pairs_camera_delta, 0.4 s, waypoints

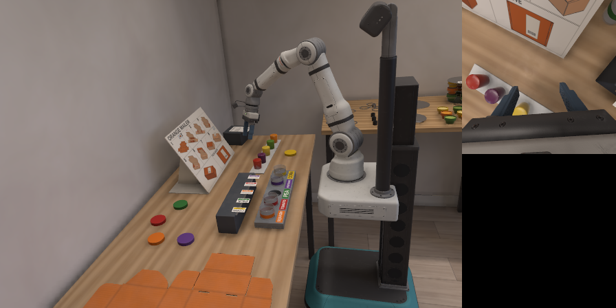R 84 -95 1764, -13 96 25, -27 -27 92, 72. Base. Camera 730, -13 -91 -39

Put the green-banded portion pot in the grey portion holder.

position x=-72 y=-32 z=+101 rotation rx=-3.6 ry=-15.2 rz=+1.6 | base forward=+0 left=+0 turn_left=+0.0
